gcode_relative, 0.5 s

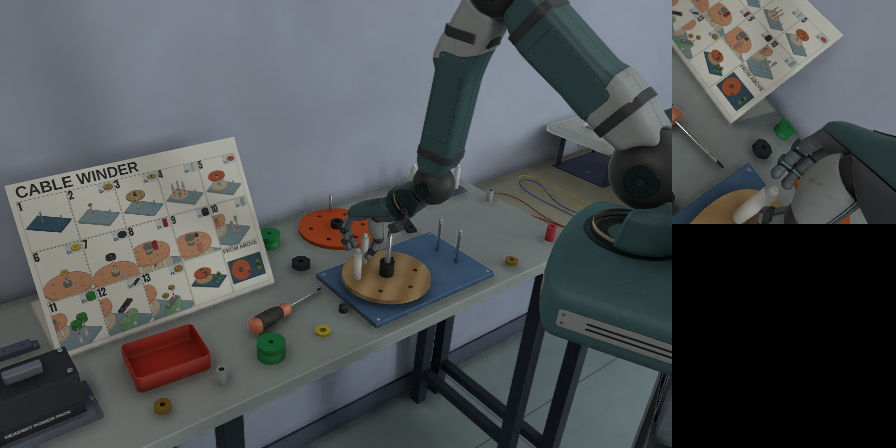R 539 -63 101, 14 -2 -99, 98 -16 15, 29, tips 15 25 124, 24 69 126, 6 69 126. Base. Camera 41 937 787, 42 -76 -49, -86 -50 3

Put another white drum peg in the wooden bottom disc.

G91 G1 X31.8 Y-84.9 Z33.1 A0.1 B1.8 C-8.6 S28.8
